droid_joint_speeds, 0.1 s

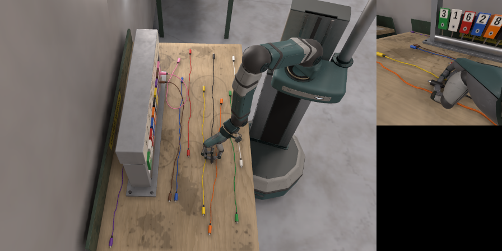R joints 38 60 124 -52 47, 470 -275 4, 53 15 -84, 28 -96 1, 2, tips 18 33 107, 18 56 109, 7 44 67. Torso joints 703. Base. Camera 1139 -164 1340, -51 -17 -84, -32 95 0

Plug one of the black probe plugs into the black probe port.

[0.00, -0.01, -0.25, 0.26, 0.00, 1.00, 0.000, 0.000, 0.000, 0.000, 0.000, 0.000, 0.000, 0.000, -0.010, 0.000, 0.000, 0.000, 0.00]
